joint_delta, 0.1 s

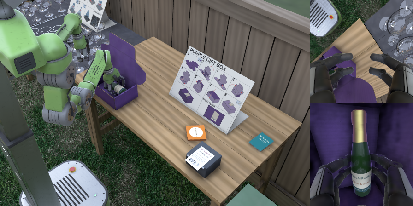R joints -33 -17 72 43 24 -103 63, 494 31 816, 26 0 -97, 97 3 26, 38, tips 18 -28 146, 18 26 146, -18 29 146, -18 -30 146. L joints 11 -34 85 66 56 -141 -85, 460 266 926, 14 0 -99, 63 77 9, 36, tips 18 26 131, 18 -26 131, -18 -26 131, -18 26 131. Torso joints 696. Base. Camera -300 -1148 2033, 49 53 -69, 73 -68 0

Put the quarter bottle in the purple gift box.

R500500500500500499500488t500500500m500500500 L500500500501500500500501t500500500i500500500m500500500r500500500 B500500500
